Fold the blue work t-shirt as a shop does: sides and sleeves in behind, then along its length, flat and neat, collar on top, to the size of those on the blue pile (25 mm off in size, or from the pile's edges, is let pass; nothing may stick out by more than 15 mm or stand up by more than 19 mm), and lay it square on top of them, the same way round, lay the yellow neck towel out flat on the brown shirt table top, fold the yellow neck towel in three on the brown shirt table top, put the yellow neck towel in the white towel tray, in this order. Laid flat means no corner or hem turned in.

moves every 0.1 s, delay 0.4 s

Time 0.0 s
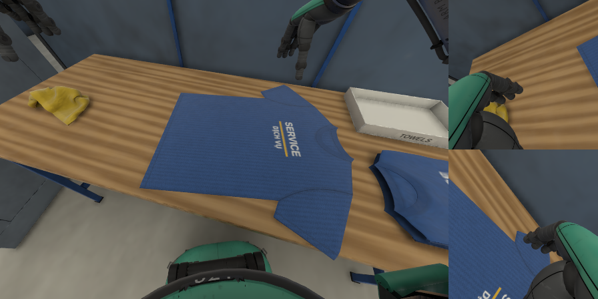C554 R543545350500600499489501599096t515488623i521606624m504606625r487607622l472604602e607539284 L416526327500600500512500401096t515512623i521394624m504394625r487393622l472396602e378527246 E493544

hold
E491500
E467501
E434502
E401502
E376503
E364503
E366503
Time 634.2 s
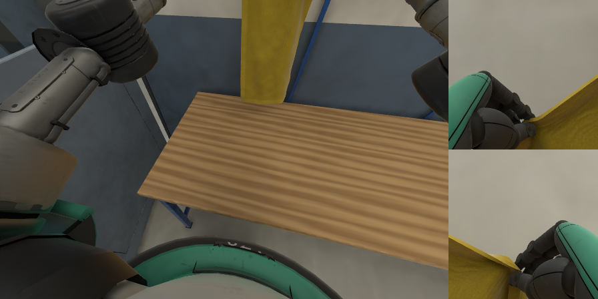C553 R567496424498541591499409541000t518541625i521555626m504551627r487547622l472549609e573520289 L519496435542541581481591464000t516458625i522446627m503452626r488453621l473451610e461518313 E512550

hold
hold
hold
hold
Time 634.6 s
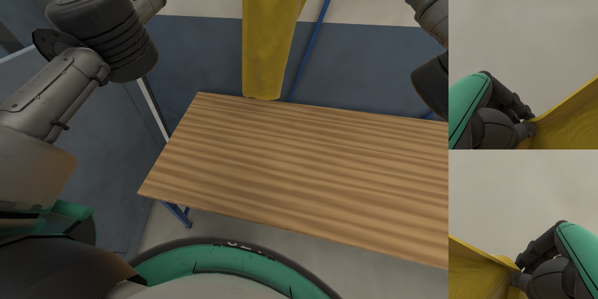C553 R567496424498541591499409541000t518541625i521555626m504551627r487547622l472549609e573520289 L519496435542541581481591464000t516458625i522446627m503452626r488453621l473451610e461518313 E512550

hold
hold
hold
hold
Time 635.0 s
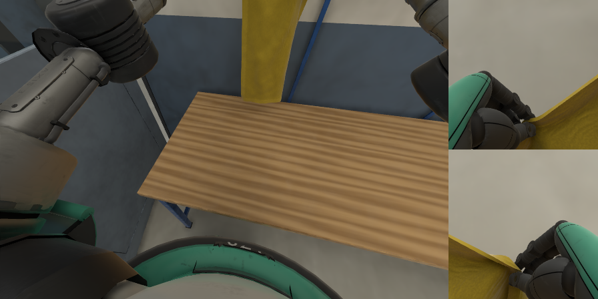C553 R567496424498541591499409541000t518541625i521555626m504551627r487547622l472549609e573520289 L519496435542541581481591464000t516458625i522446627m503452626r488453621l473451610e461518313 E512550

hold
hold
hold
hold
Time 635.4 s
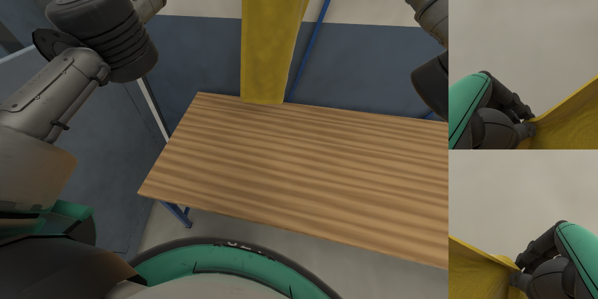C553 R567496424498541591499409541000t518541625i521555626m504551627r487547622l472549609e573520289 L519496435542541581481591464000t516458625i522446627m503452626r488453621l473451610e461518313 E512550

hold
hold
hold
hold
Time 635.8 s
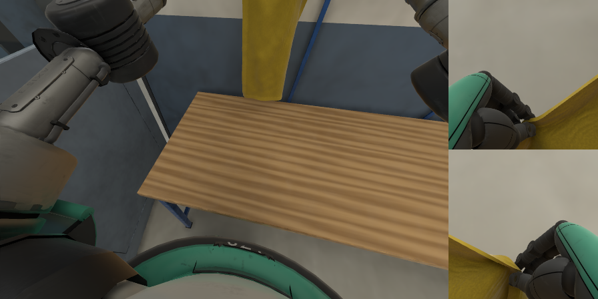C553 R567496424498541591499409541000t518541625i521555626m504551627r487547622l472549609e573520289 L519496435542541581481591464000t516458625i522446627m503452626r488453621l473451610e461518313 E512550

hold
hold
hold
hold
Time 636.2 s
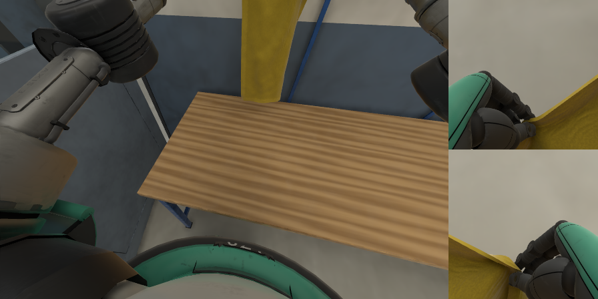C553 R567496424498541591499409541000t518541625i521555626m504551627r487547622l472549609e573520289 L519496435542541581481591464000t516458625i522446627m503452626r488453621l473451610e461518313 E512550

hold
hold
hold
hold
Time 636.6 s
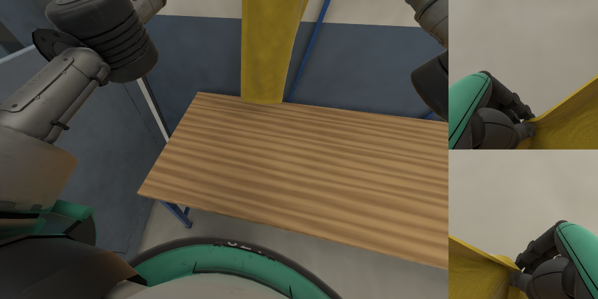C553 R567496424498541591499409541000t518541625i521555626m504551627r487547622l472549609e573520289 L519496435542541581481591464000t516458625i522446627m503452626r488453621l473451610e461518313 E512550

hold
hold
hold
hold
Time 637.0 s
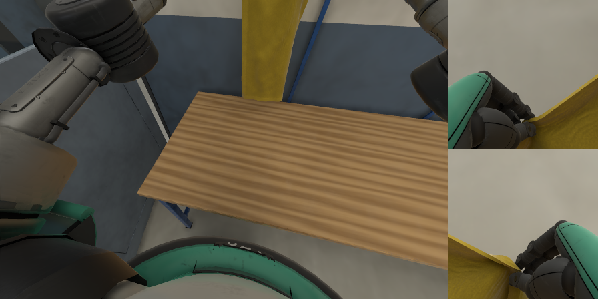C553 R567496424498541591499409541000t518541625i521555626m504551627r487547622l472549609e573520289 L519496435542541581481591464000t516458625i522446627m503452626r488453621l473451610e461518313 E512550

hold
hold
hold
hold
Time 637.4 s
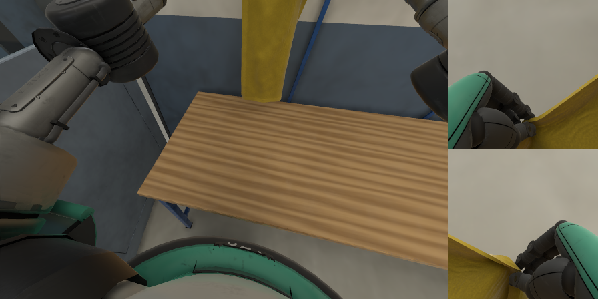C553 R567496424498541591499409541000t518541625i521555626m504551627r487547622l472549609e573520289 L519496435542541581481591464000t516458625i522446627m503452626r488453621l473451610e461518313 E512550

hold
hold
hold
hold
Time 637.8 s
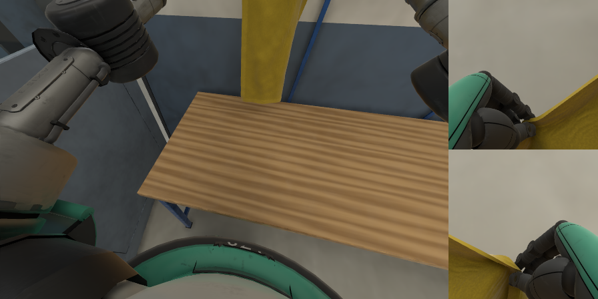C553 R567496424498541591499409541000t518541625i521555626m504551627r487547622l472549609e573520289 L519496435542541581481591464000t516458625i522446627m503452626r488453621l473451610e461518313 E512550

hold
hold
hold
R501507499 L500508500
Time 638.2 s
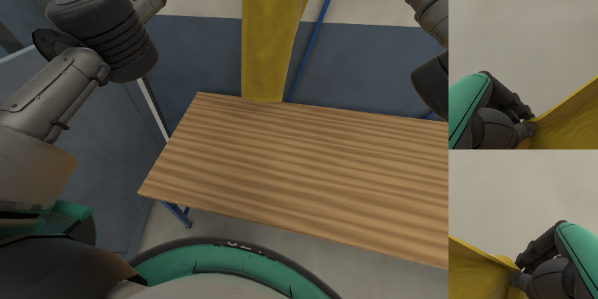C553 R567496424498541591499409541000t518541625i521555626m504551627r487547622l472549609e573520289 L519496435542541581481591464000t516458625i522446627m503452626r488453621l473451610e461518313 E512550

R501515499499501500500 L500517500499499500500
R502523500 L499524500499498501500
R501526499498501500500 L499526498499499501500
R499526488497501500500 L496525489498499501500
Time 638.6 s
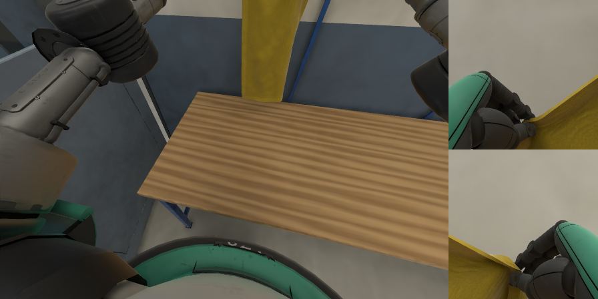C552 R567497424498541591499409541000t518541625i521555626m504551627r487547622l472549609e573521290 L519497435542541581481591464000t516458625i522446627m503452626r488453621l473451610e460519313 E512550

R497522476497501500500 L494522477497500501500
R495521468497500500500e539529481 L492520469497500501500
R494522465496500500500 L492522465497500502500
R494525466496500500500 L493525466497500502500e467529493
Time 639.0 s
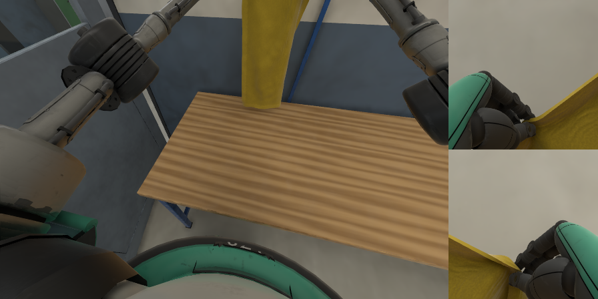C553 R567507422500543590500410543000t518541625i521555626m504551627r487547622l472549609e580532288 L519508433540543581481590461000t516458625i522446627m503452626r488453621l473451610e453533315 E512550

R495526469496500500500 L494527469497500501500
R495528471496499500500 L494529471496500501500
R495528471496499500500 L494529471496501502500
R496528471497500500500 L495528471497501502500
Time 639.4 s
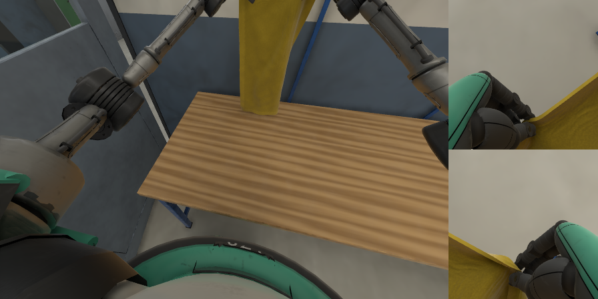C552 R565517409501547588500412547000t518541625i521555626m504551627r487547622l472549609e594544280 L516517420538547579479588458000t516458625i522446627m503452626r488453621l473451610e439548314 E512550

R496528471497500500500 L495529471497500501500
R496529472496500500500 L494529471497500501500
R495529473496500500500m501484491e514511480 L495530472497501502500
R495529473496500500500 L495530472496501502500
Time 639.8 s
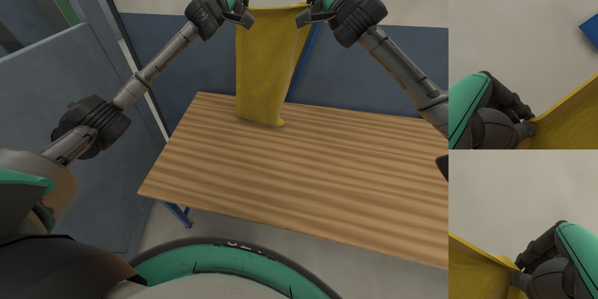C553 R562529396500551586500414551000t518541625i521555626m504551627r487547622l472549609e602552272 L514529407537551577477586454000t516458625i522446627m503452626r488453621l473451610e430559309 E512550

R496530472497500500500 L495530472496500501500e482514485
R496530472497500500500 L495530472497500501500
R495529472496500500500 L495530472497500502500
R496529473496500500500 L495530472496500502500
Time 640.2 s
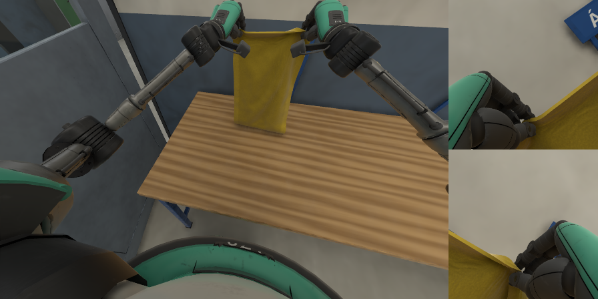C553 R560541384501555583500417555000t518541625i521555626m504550627r487547622l472549609e607558263 L511541395537555575475583451000t516458625i522446627m503452626r488453621l473451610e422567303 E512550

R496529473496500500500 L495530472
R495529472497500500500e508506479 L495530471497501501500
R495529472497500500500 L495530471496501501500
R496529472496500500500 L495530471496500501500
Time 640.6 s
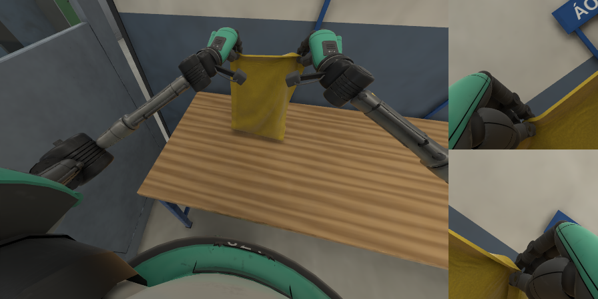C553 R558553373501559581500419559000t518541625i521555626m504550627r487547622l472549609e611564255 L509553383535559573474581447000t516458625i522446627m503452626r488453621l473451610e416573295 E512550

R496530472496500500500 L495530472497500502500e486507481
R495530472496500500500 L495529472497501502500
R495530472496500500500 L495530471496501501500
R495530472496500500500 L495530471496500501500
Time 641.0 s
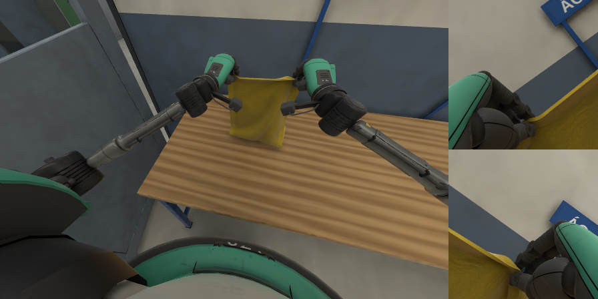C553 R556565361501562578500422562000t518541625i521555626m504550627r487547622l472549609e614567246 L507566371534562571473578444000t516458625i522446627m503452626r488453621l473451610e410579287 E512550

R495529472497500500500 L495530471497500502500
R496529472497500501500e504501481 L495530471497500502500
R496530472496500500500e504499482 L495530471496500501500
R495530472496500500500e503501483 L495530471496500501500
